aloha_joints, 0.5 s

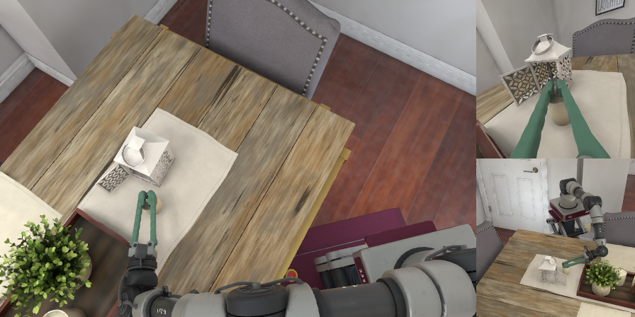R joints 4 77 -12 61 -73 77 -44, 642 -362 79, -16 -97 -16, -99 17 0, 3. Torso joints 127. Camera 457 -89 978, -7 -34 -94, -97 23 -1
[0.068, 1.341, -0.208, 1.056, -1.280, 1.338, -0.771, 0.04, 0.127]

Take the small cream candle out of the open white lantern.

[0.068, 1.339, -0.209, 1.060, -1.278, 1.337, -0.769, 0.19, 0.127]
